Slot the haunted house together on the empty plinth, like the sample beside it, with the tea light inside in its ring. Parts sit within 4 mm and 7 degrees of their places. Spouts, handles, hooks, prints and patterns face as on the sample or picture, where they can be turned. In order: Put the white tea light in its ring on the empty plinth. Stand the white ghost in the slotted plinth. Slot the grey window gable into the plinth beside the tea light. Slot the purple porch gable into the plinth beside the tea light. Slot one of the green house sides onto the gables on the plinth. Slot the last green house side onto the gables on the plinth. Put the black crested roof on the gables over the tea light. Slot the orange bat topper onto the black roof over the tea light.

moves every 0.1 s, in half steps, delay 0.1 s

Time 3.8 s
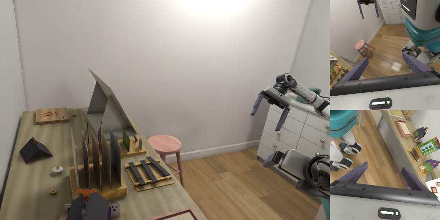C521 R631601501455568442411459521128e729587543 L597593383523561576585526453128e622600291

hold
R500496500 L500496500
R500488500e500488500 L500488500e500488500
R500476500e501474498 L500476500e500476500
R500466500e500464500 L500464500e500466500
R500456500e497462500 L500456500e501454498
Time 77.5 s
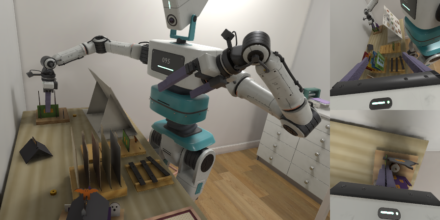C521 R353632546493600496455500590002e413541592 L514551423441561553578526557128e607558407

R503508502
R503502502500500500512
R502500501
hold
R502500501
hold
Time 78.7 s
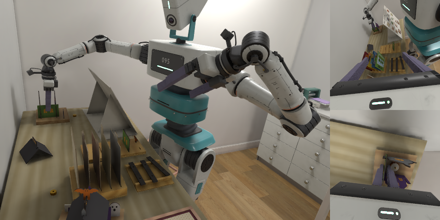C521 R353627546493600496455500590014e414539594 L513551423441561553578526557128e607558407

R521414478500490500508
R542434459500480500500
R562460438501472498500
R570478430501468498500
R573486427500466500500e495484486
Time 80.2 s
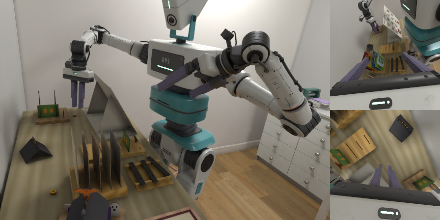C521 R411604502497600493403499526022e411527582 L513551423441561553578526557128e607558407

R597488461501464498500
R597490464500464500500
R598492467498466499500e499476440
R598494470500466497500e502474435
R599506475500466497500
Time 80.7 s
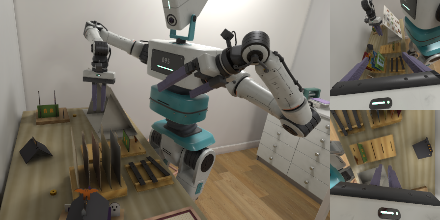C521 R441601491500600493401499488022e410520563 L513551423441561553578526557128e607558407

R599520483501468498500
R595532485500470500500
R588544487498472499500
R569556490500478497500
R545566496500484497500
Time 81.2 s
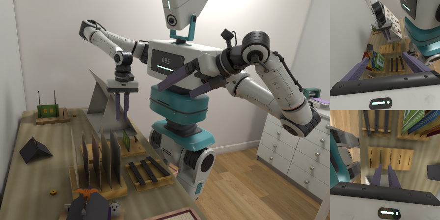C521 R464609487502600493407499463022e411520545 L513551423441561553578526557128e607558407

R524562498e504526464
R510550500498498499500e500524480
R503528500e499516492
R500510500
hold
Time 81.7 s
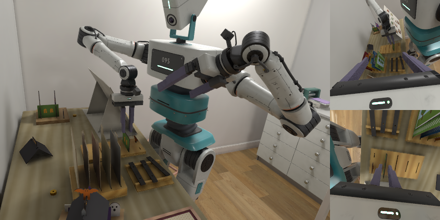C521 R469622487503600493409500458022e412527535 L513551423441561553578526557128e607558407

hold
hold
R498530499
R498560499
R498562499
R500548500
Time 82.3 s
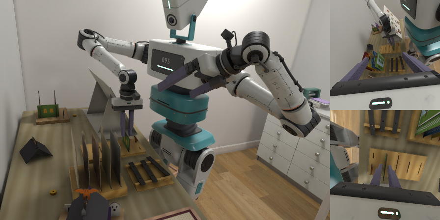C521 R469630487503600494409500458022e412533533 L513551423441561553578526557128e607558407

R500526500
R500508500
hold
R500500500500498500478
hold
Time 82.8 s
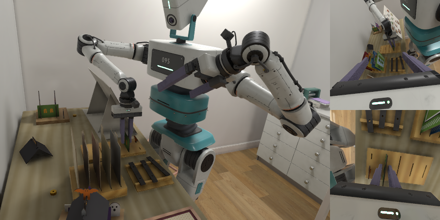C521 R469635487503600493409500458022e412536532 L513551423441561553578526557128e607558407

R500498500
hold
hold
hold
hold
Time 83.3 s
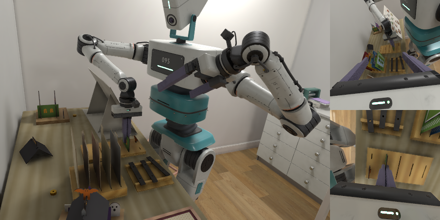C521 R469635487503600493409500458002e412536532 L513551423441561553578526557128e607558407

hold
R500470500
R500438500
R500414500e502442521
R500400500e507434525
R500394500e509436529
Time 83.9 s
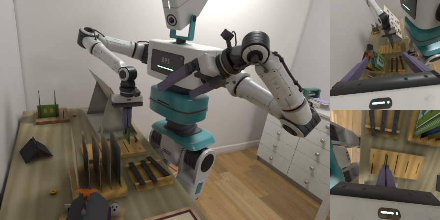C521 R468620487503600493409499458002e412528535 L513551423441561553578526557128e607559407

R500394500
R500394500
R500394500
R496394502503502500500
R488396506503504500500
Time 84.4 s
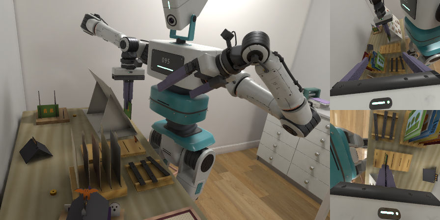C521 R468590487503600493409500458002e414513544 L513551423441561553578526557128e607558407

R473404517500510500500e510466551
R456412527500516500500e506474566
R441422537500520500500
R430436543502522501500
R420450549502526501500
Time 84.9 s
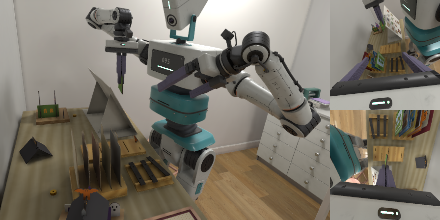C521 R457566494502600492405500470002e416506560 L513551423441561553578526557128e607559407

R415462552502530501500
R411480554502530501500
R409496555502532501500e503532574
R409510555502532501500e506536571
R409520555502532501500e506542561
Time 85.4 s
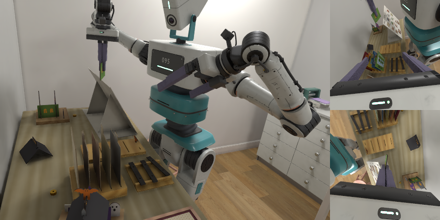C521 R433559509501600492400501498002e416513582 L513551423441561553578526557128e607559407

R409528555502532501500e508544557
R411534554502530501500
R413536553500530503500
R413536553500532503500
R413538553502530501500
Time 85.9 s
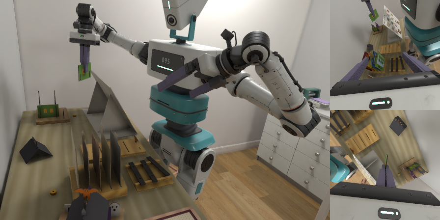C521 R409567524499600492404501528002e418525598 L513551423441561553578526557128e607559407

R413538553502530501500
R413538553500532503500
R413536553500532503500
R413536553500532503500
R413536553502532501500
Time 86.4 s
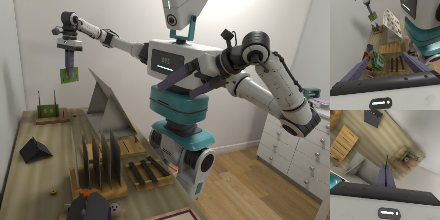C521 R385577539497600493416501555002e421533605 L513551423441561553578526557128e607559407

R413536553502530501500
R413536553500530503500e498498496
R413536553500532503500
R414534551500530503500
R415540550502528504500
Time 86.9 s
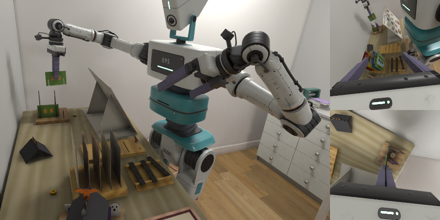C521 R361587554496600495437501577002e421535605 L513551423441561553578526557128e607558407

R418542549502528504500
R433550538500522503500
R451560526500516503500
R471562513500510503500
R485560504
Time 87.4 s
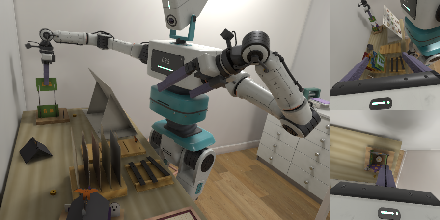C521 R344601565494600497454500589002e417536599 L513551423441561553578526557128e607558407

R496554499
R498546499
R500526500
R500508500
hold
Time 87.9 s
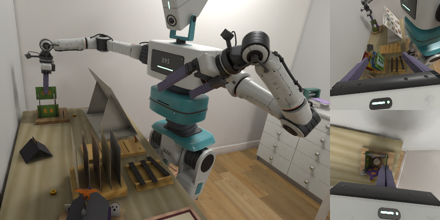C521 R343612565493600496455500589002e416539598 L513551423441561553578526557128e607558407

hold
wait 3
R501516498
R503532500500502500500
R502538501
R500536500
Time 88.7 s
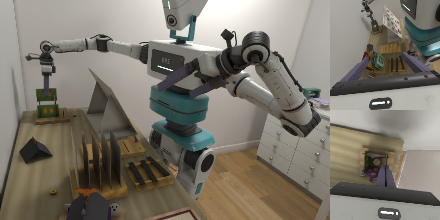C521 R343616565493600497455500589002e416540598 L513551423441561553578526557128e607558407

R498536499
R499532502500500500500
R499528502e500502497
R500526503e500498497
R499520502
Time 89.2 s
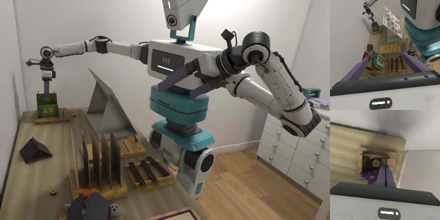C521 R343623565493600496455500589002e415541596 L513551423441561553578526557128e607558407

hold
hold
R500520503
R500524503
R499530502
R499534502
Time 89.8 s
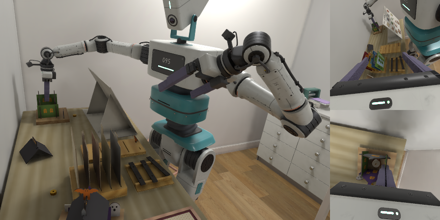C521 R343623565493600496455500590002e415541596 L514551423441561553578526557128e607558407

hold
hold
R502520504500500500500
R502506504499500502500
R502504504
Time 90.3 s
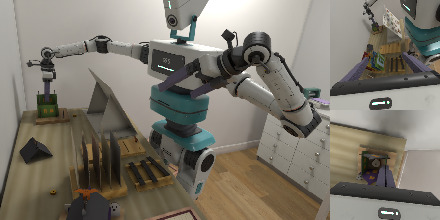C521 R343623565493600496455500589002e415541596 L514551423441561553578526557128e607559407

R502504504499500502500
R502510501
R500516503
R500522503
R500526503
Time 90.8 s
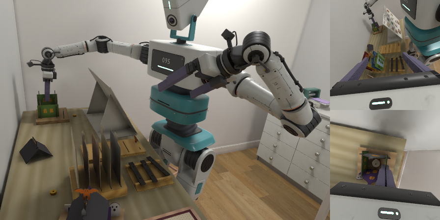C521 R343623565492600496455500589002e416541597 L514551423441561553578526557128e607558407

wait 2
R502524501
hold
R502522501
R497514500499500502500
R496504499
R496502499498500503500
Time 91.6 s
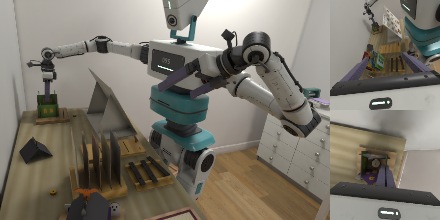C521 R343624565492600496455500590002e415541597 L513551423441561553578526557128e607558407

R497504498
R497508498
R497516498
R497520498
R497526500
